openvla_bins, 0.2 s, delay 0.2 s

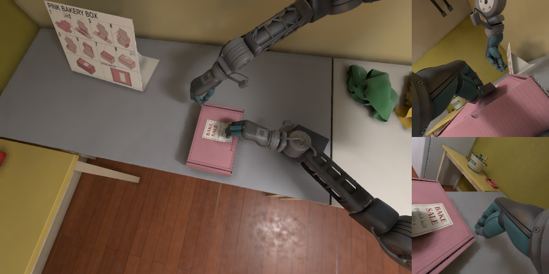R -16 -136 724, -8 36 93, -95 26 -19, 0, tips 15 41 124, 21 51 126, 4 50 125, -12 51 121. L 91 -23 694, -71 5 70, 65 41 63, 0, tips 15 -44 123, 20 -54 124, 4 -55 124, -12 -51 121. Base. Camera 1545, -9 -31 -95

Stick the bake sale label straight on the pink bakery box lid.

132 139 125 127 125 118 0 128 128 128 128 128 128 128 128 128 128 128 128 128 128 128 128 128 128 0 128 128 128 128 128 128 128 128 128 128 128 128 128 128 128
